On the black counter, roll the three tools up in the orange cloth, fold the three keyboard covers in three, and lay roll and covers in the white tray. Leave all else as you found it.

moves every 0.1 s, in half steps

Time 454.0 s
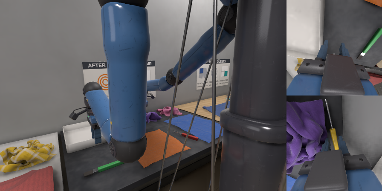C512 R493596534485596525448471580030e544519455 L444585411495600507550509414041e488554344

hold
R500500500500500500497
hold
R500500500500500500497
hold
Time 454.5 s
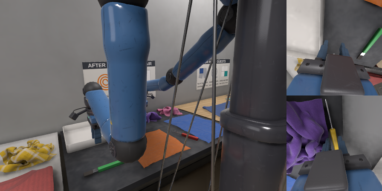C512 R493596534485596525448471580024e544519455 L444585411495600507550509414041e488554344

R501500498500500500497
hold
R500498500500500500497
R500498500500500500497
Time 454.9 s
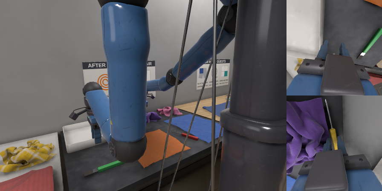C512 R493596534485596525448471580021e544519455 L444585411495600507550509414041e488554344

R500500500500500500497
hold
R500498500500500500497
R500498500500500500497
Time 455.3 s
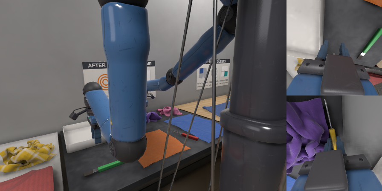C512 R493596534485596525448471580017e544519455 L444585411495600507550509414041e488554344

R501500498500500500497
R500500500500500500497
R500500500500500500497
R500500500500500500497
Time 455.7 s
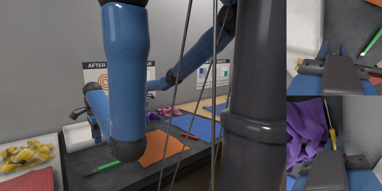C512 R493596534485596525448471580016e544519455 L444585411495600507550509414041e488554344

R500500500500500500497
hold
R500500500500500500497
R500502500500500500497
R500502500500500500497
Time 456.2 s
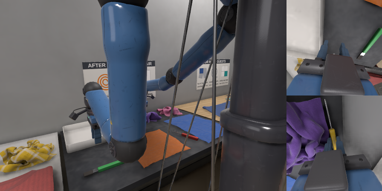C512 R492596534485596525448471580016e543518455 L444585411495600507550509414041e488554344

R501502498500500500497
R501504498500500500497
hold
R500504500500500500497
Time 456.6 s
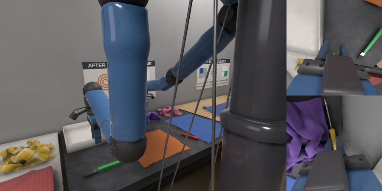C512 R492596534485596525448471580016e544518455 L444585411495600507550509414041e488554344

hold
R500504500500500500497
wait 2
R501500498500500500497
R501494498
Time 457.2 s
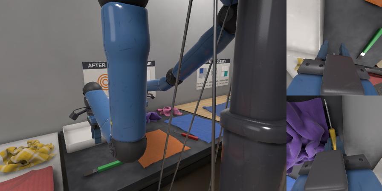C512 R493596534485596525448471580016e544519455 L444585411495600507550509414041e488554344

R501482498
R501468498
R502462497
R503460495
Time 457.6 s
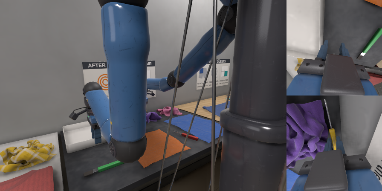C512 R493590533485596525448471580016e545522453 L444585411495600507550509414041e488554344

R502458497
R502458497
R502462497
R502468497
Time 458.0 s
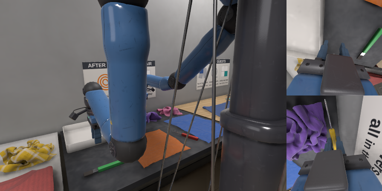C512 R493581533485596525448471580016e546524451 L444585411495600507550509414041e488554344

R501478498
R500486500
R500492500
hold
